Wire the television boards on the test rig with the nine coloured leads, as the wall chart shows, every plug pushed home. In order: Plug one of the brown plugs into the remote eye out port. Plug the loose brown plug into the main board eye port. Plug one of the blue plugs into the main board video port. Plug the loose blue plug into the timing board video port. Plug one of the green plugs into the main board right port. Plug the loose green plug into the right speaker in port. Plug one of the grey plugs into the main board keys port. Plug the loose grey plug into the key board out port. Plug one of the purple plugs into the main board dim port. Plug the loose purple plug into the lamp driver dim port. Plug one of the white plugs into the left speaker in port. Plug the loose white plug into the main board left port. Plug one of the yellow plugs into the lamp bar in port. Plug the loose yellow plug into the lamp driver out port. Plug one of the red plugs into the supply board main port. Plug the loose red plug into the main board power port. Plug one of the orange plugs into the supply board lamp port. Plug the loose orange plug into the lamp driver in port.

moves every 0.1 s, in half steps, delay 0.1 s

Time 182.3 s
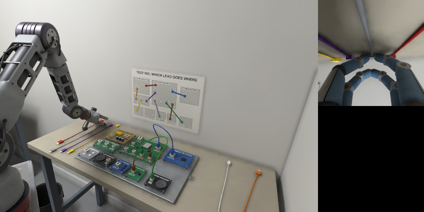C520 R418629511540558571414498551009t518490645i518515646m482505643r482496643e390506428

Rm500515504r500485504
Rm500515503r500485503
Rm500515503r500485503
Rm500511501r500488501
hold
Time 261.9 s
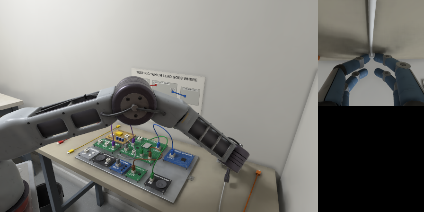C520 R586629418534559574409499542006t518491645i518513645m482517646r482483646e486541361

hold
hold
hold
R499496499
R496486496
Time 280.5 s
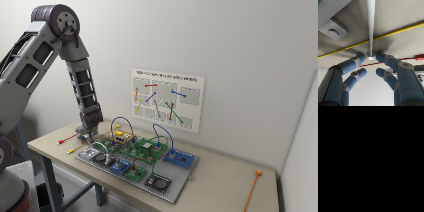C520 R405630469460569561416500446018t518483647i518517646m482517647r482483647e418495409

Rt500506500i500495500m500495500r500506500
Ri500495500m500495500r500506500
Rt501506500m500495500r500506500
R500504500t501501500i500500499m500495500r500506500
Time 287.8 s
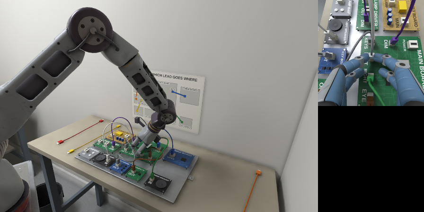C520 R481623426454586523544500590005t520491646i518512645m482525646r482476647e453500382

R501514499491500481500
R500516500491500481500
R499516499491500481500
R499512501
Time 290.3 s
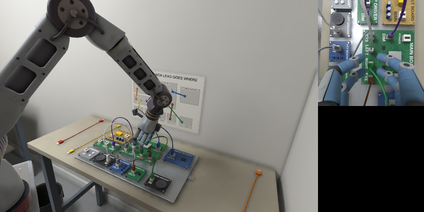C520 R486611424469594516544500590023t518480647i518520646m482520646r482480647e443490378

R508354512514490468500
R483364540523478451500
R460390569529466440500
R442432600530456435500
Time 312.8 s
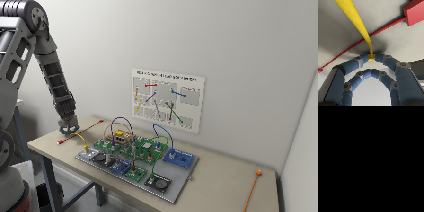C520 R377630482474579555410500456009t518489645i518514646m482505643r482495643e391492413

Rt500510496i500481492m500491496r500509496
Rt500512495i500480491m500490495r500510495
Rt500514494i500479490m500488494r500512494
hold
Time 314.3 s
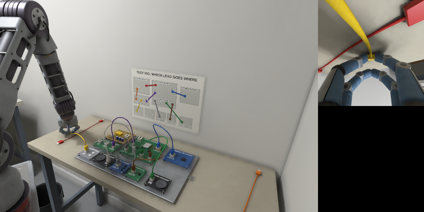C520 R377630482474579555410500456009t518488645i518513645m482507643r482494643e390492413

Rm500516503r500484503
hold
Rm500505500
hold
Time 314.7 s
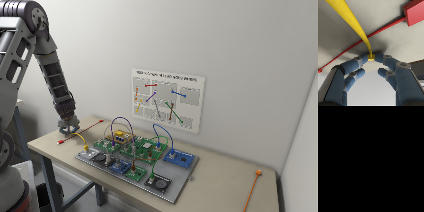C520 R377630482474579555410500456009t518489645i518513645m482523647r482477647e391492413

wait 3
R506486497501500499500
R510466493503498494500
R518440487506498489500
R524424478508498485500
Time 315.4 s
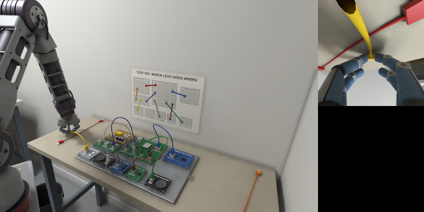C520 R378627482475579555410502456009t518489645i518513645m482524647r482476647e391490410

R537404463508498479500
R547394451507496472500
R556394437504496466500
R562404429501496463500
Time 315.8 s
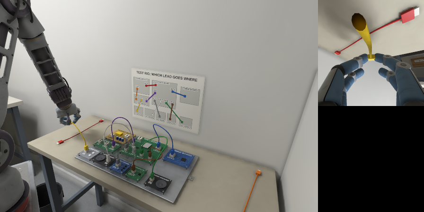C520 R385609475485579559412517455009t518489645i518513645m482524647r482476647e390477390

R568412424499498460500
R570420422495498459500
R569432428490498460500
R569444433486500461500
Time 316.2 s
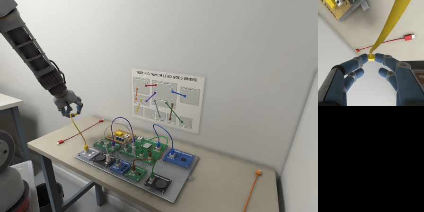C520 R399591460505580559421539453009t518489645i518513645m482524647r482476647e388468361

R579460441473500459500
R593474447458498454500
R601504464440496452500
R600538484425494457500
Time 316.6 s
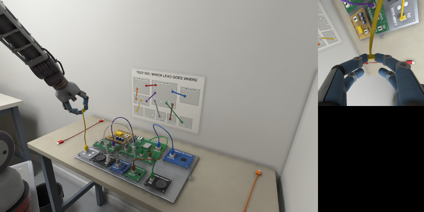C520 R415582447527584546435551444009t518489645i518513645m482525647r482476647e386467347

R590572504418494467500
R579596512417494475500
R559610514426496484500
R538616511440496490500
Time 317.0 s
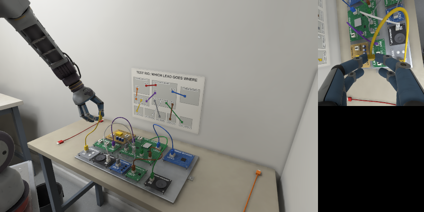C520 R434594445547588502448529420009t518489645i518513645m482525647r482476647e392472377

R519606509456496497500
R508588506470498500500
R501564504482498501500
R500542503490498501500
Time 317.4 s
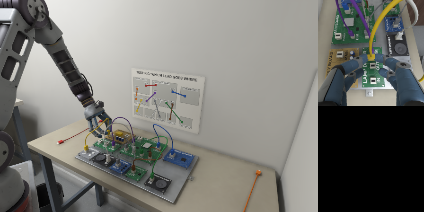C520 R439615446551582473451502413009t518489645i518513645m482525647r482476647e397487406

R500522503
hold
R500502500
hold
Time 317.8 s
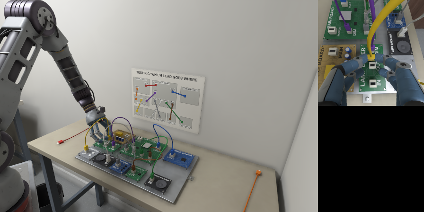C520 R439620446551581470452498413009t518489645i518513645m482525647r482476647e398491412

hold
R496500501
R491502502
R489506502501502501500
R489506502
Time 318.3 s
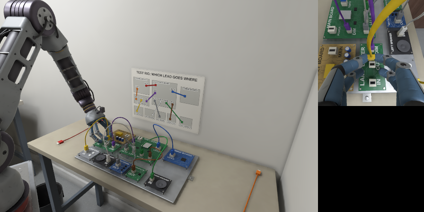C520 R439621446551581470452498413009t518489645i518513645m482525647r482476647e397491412

R490506504
R491504502500500503500
R496506501
R499506499
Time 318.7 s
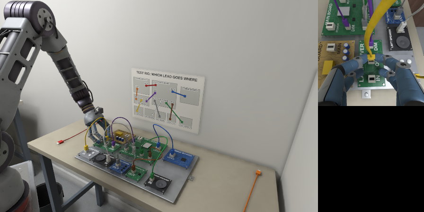C520 R436622447549582470451498413009t518489645i518513645m482525647r482476647e397492413

R500510500
R500510500501500501500
R500508500504500507500
R500504500508500514500
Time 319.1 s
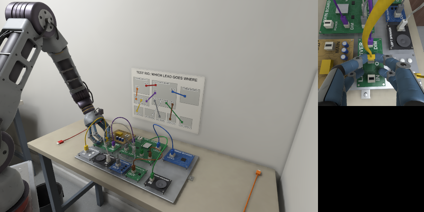C520 R436624447549582470451498413009t518489645i518513645m482525647r482476647e397493413

R500504500511500517500
R500506500512502519500
R499508499512502519500
R500508497512500522500
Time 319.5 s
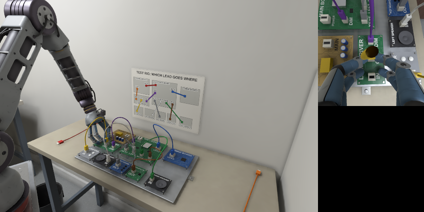C520 R436624447540588476451498413009t519489645i518514645m482525647r482476647e399490410

R499508499512500522500
R501510499510500520500
R499512499509500516500
R499512499507500510500
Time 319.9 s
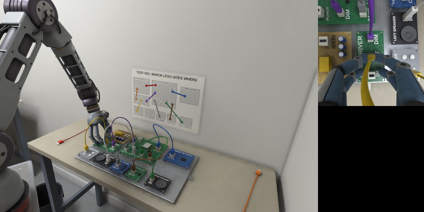C520 R436625447528594482451498413009t519489645i518514645m482525647r482476647e403488406

R499516499
R499520499501500504500
R499522499
R499522499
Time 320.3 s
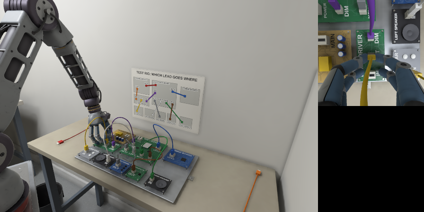C520 R436625447525596485451499413009t519489645i518514645m482525647r482476647e404487405

hold
hold
R497510497r500499500
R497500497
R500500497
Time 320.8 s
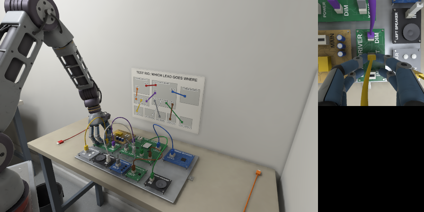C520 R436625447524596485451499413009t519489644i518514645m482525647r482476647e404487405

hold
R499502499
hold
hold
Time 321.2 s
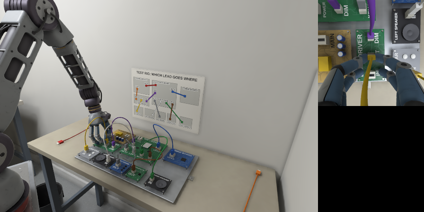C520 R436625447523596485451498413009t519489645i518514645m482525647r482475647e404487404

Rt500516492i500476488
Rt500501500i500499500
R494494500t500499500i500500501m500501500r500499500
R487478507i500501500
R477456513499500499500t500500499m500502500r500498500
R467436520m500501500r500499500
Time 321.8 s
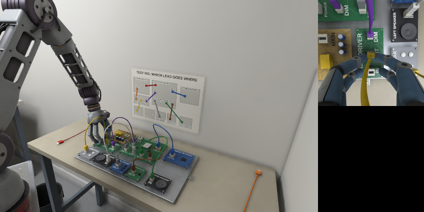C520 R434622448523596485451498413013t519486645i518516646m482525647r482474647e404486403

R459414527t500498500i500502500m500499500r500501500
R452394533503502500500t500494501i500504501m500498500r500502500
R452378536513506502500i500505501m500497500r500503500
R460370534527512505500t500495501m500497500r500503500
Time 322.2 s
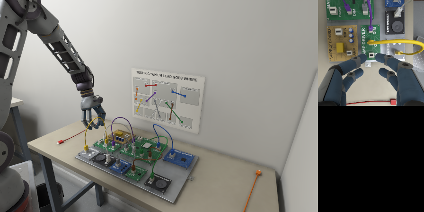C520 R426604454524596486450500413018t519483645i518517646m482525647r482475647e397480395

R475370534544520509500t500497501m500497500r500503500
R486378540559528514500r500503500
R489412556567538523500
R490458575568546535500m500499500
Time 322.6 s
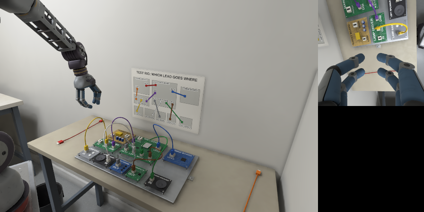C520 R420578462517597515437522426024t519480646i518520646m482522647r482478647e392472374

R491506593564552539500
R490540604558558539500
R487562613551564535500
R487572613547566527500
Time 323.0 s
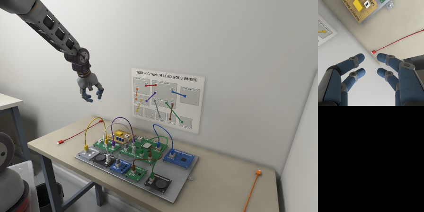C520 R418579482505586551410525466025t519479646i518520646m482521646r482479647e393471372

R484576610543564523500
R482576604542558522500
R479576601540552523500
R476584595538548517500
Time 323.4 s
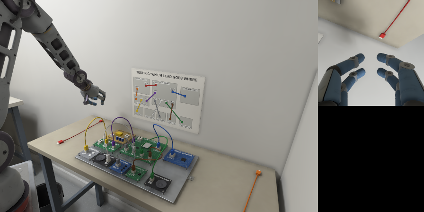C520 R415593504518570569402512513025t519479646i518520646m482521646r482479647e394479393

R481596583529542511500
R485594563520534504500
R488582543511524500500
R490562528506516500500
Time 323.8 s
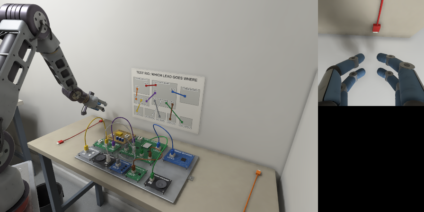C520 R413610519533559574408501540025t519479646i518520646m482521646r482479647e390494415

R494542517503508500500
R497520508
hold
hold
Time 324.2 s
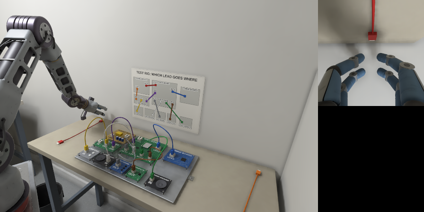C520 R412617522536558573411500545025t519479646i518520646m482521646r482479647e387502424

R497512500500502500500t500499500i500502500m500501500r500499500
R494524497500504500500t500498500i500503500m500502500r500498500
R492534497500506500500t500498500
R493536498500506500500
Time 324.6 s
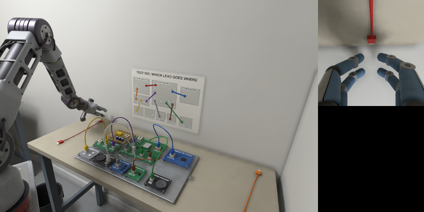C520 R411620522538558572411500546028t519478646i518522646m482522647r482478647e387503425

R494540500500506500500
R496540498
R496530498
R499518499
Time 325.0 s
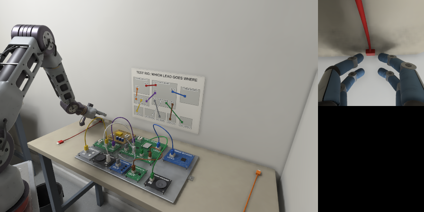C520 R410628521540558571413500549030t519477646i518523646m482523647r482477647e385508429

R500508500
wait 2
R501504501t500503500i500497500m500497500r500503500
R504504504t500506500i500494500m500493500r500507500
Rt500509500i500491500m500490500r500510500
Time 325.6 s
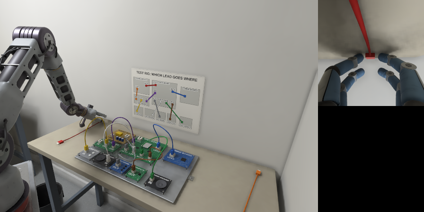C520 R410629521540558571413500549029t518478646i518523646m482523647r482477647e385510431

Rt500504500i500491500m500495500r500505500
Rt500504500i500496500m500495500r500505500
R501504499t500506498i500491497m500491497r500509497
Rt500521489i500472485m500471484r500529484
